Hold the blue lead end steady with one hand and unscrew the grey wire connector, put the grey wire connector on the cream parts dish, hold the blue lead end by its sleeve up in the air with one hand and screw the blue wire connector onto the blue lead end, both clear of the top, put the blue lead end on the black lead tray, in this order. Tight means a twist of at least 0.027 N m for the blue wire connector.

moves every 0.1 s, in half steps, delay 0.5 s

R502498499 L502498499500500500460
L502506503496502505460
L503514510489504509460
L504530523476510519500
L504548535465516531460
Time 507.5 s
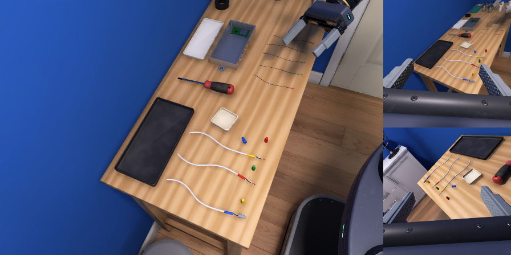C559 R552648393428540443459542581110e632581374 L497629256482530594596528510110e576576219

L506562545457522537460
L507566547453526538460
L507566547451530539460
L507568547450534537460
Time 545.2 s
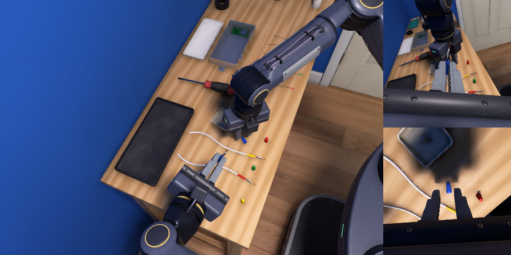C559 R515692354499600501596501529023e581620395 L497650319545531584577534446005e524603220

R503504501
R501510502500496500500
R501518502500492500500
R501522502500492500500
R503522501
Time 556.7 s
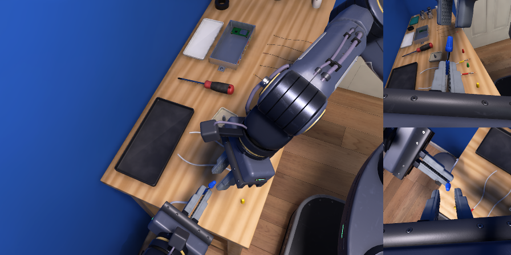C559 R496636301456589488478502598024e569604367 L488651301545532584577534446005e525604214

hold
hold
hold
R502502499
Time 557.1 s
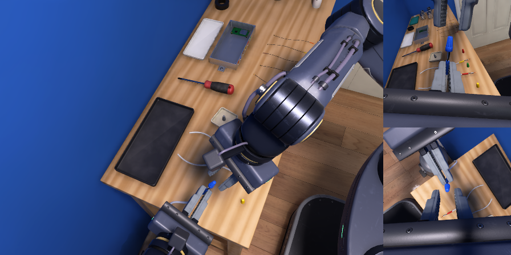C559 R495636301458590494446480582024e566605363 L488651301545532584577534446005e525604214

R500508500
R495514499
R493520500
R492522498
R493522500
R493516500
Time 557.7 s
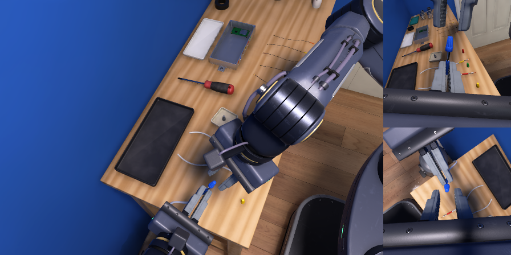C559 R495637301457590494446480582024e567605364 L488651301545532584577534446005e525604214

R496510500499500503476
hold
hold
hold
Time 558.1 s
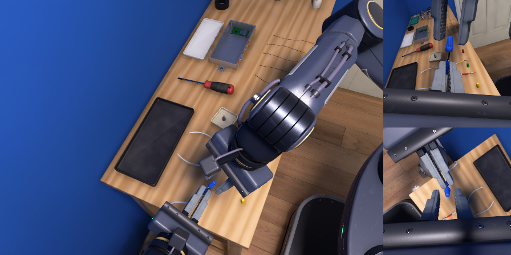C559 R493640301457590494446480582024e565607364 L488651301545532584577534446005e525604214

hold
hold
R503498501497504499500
R503498501487526498500
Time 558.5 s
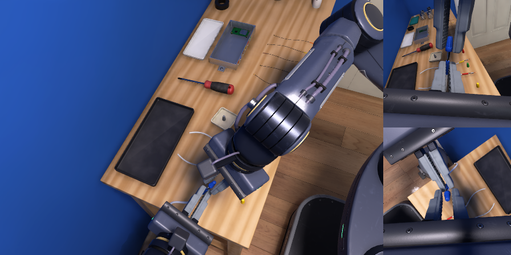C559 R492643300456590494446479582011e565608364 L489651301545532584577534446005e525604214

R503498501475552497500e499498498
R503498501462580495500
R503498501452600494500e503494498
R503498501446610492500
R503498501446612492500
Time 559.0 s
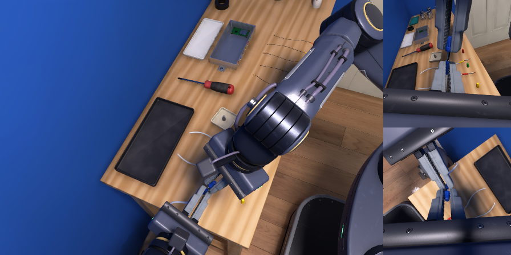C559 R492643300457590494448481583010e565608364 L488651301545532584577534446005e525604214

R503498501446612492500e507488496
R503498501448612494500
R504498502446612492500e507490496
R504498502446614492500
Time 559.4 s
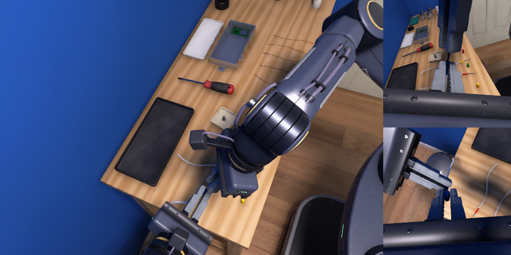C559 R492643300457590494504509600010e565607364 L488651301545532584577534446005e525604214

R503498501446610492500
R503498501446612492500e508488493
R504500502446612492500
R504500502445614491500
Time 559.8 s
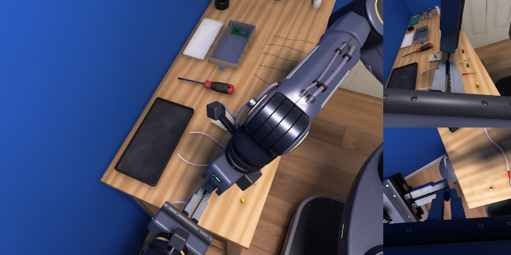C559 R492643300456590494572539558010e567604363 L488651301545532584577534446005e525604214

R504498502446612492500e508488493
R504498500446610492500
R503498501446612492500
R504500500446612492500
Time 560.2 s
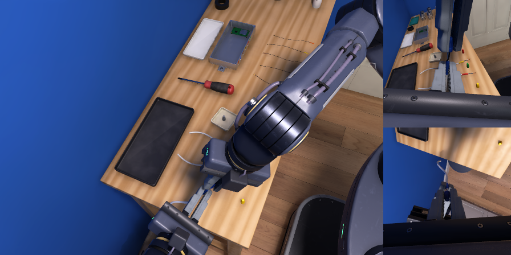C559 R492643300456590494589542486010e569601362 L489651301545532584577534446005e525604214

R504498500446612492500e508490490
R505498501444614492500
R504498502445610491500
R503498501446612492500
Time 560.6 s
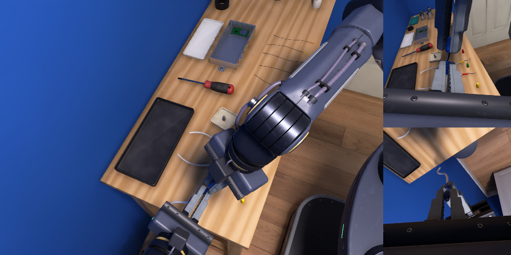C559 R491643300456590494540513410010e571598360 L489651301545532583577534446005e525604214

R504498500446612492500e511488487
R504498500445612494500
R503498501445610494500
R503498501448608494500
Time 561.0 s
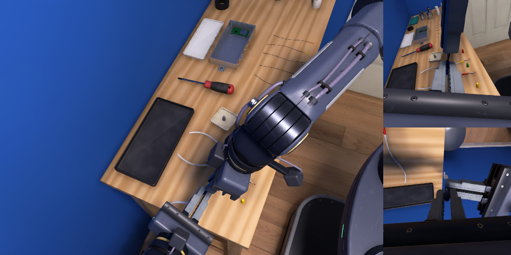C559 R491643300456590494464476410010e574595358 L489651301545532583577534446005e525604214

R504498500456592494500e505490490
R504498500465572496500
R503500501479542496500
hold
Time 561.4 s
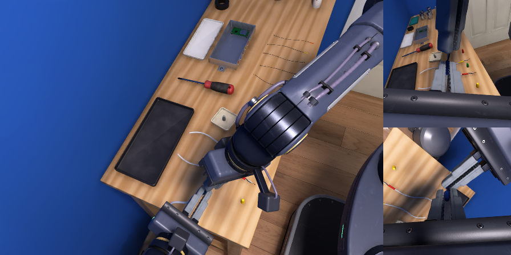C559 R491643300456590494413456476010e576592355 L489651301545532583577534446005e525604214

hold
hold
R503498501500500500510
hold
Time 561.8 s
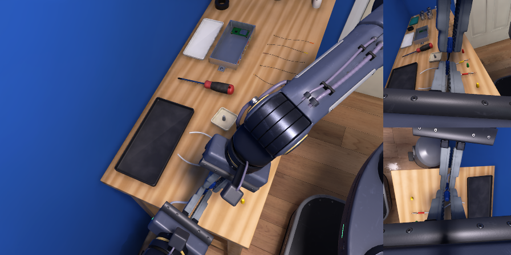C559 R492643300457590494415461536010e578589353 L489650301545532583577534446005e525604214

hold
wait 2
R504498502
R504498502505486501500
R503498501518462503500
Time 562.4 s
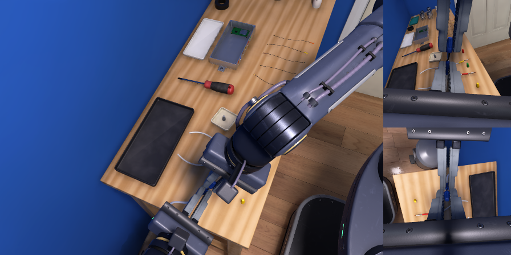C559 R491643300457590494418464544010e579589352 L488651301545532584577534446005e525604214

R503498501532432506500
R503498501544408506500
R504498502551394507500e484520516
R503498501554390508500
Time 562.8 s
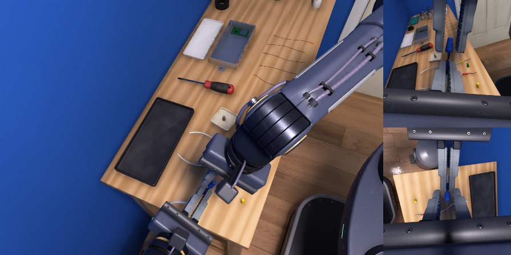C559 R492643300457590494418464544020e579589352 L488651301545532584577534446005e525604214

R501500502554390508500
R503498501554390508500
R503500501554388508500e483518515
R503498501554388508500
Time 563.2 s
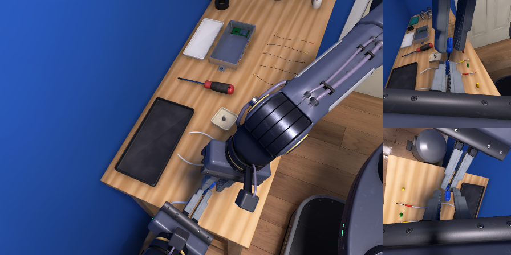C559 R492643300456590494410457509020e578590354 L488651301545532584577534446005e525604214

R504500502554392508500
R503498501554390508500e486518511
R503498501554388508500
R501498502554388508500
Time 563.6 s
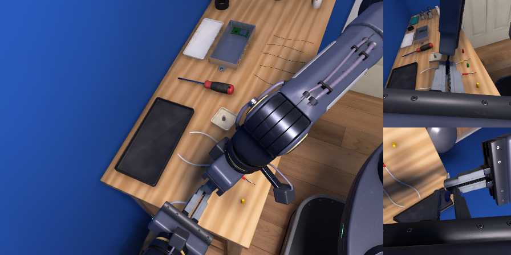C559 R492643300457590494444468424020e575593357 L488651301545532584577534446005e525604214

R503498501554388508500e486518508
R503498501554390508500
R503500501554390508500
R503498501554390508500e487516505
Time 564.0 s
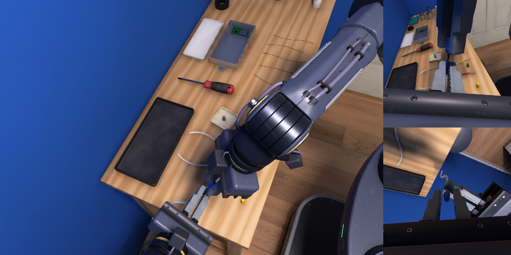C559 R492643300456590494508497400020e573597359 L488651301545532584577534446005e525604214

R504498502554390508500
R504498502552392509500
R503498501549398508500e490516506
R502498499541416506500
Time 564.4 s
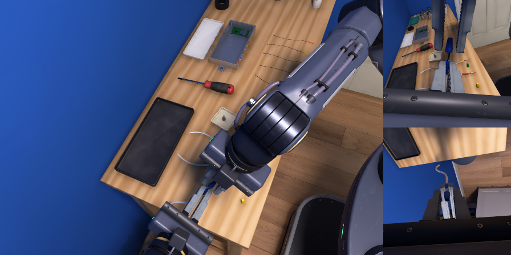C559 R491643300457590493579535450020e570600361 L488651301545532584577534446005e525604214

R503500501528442504480
R503498501513472502500
hold
hold
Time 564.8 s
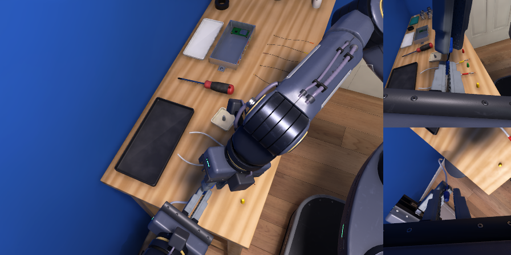C559 R492643301457590494584543533020e568603363 L488651301545532584577534446005e525604214

hold
hold
R504500502494514501500
R504500502483538499500
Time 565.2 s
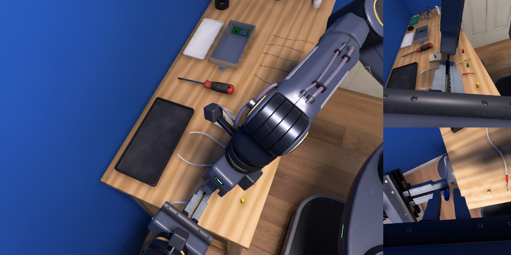C559 R492643300457590494559534573020e567604363 L488651301545532584577534446005e525604214

R504500502467568496500e501496497
R503498501456590494500
R503498501449606493500
R503498501448610491500e507488491
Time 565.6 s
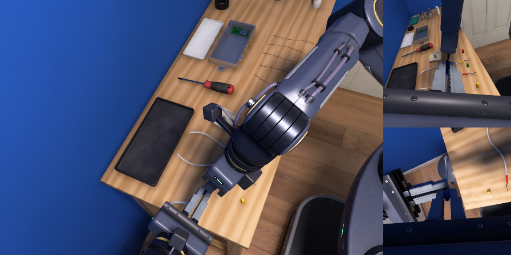C559 R492643300457590494559534573010e567604363 L488651301545532584577534446005e525604214

R503498501446610492500
R503500501446610492500
R504500502446612492500e509488492
R504498502446612492500
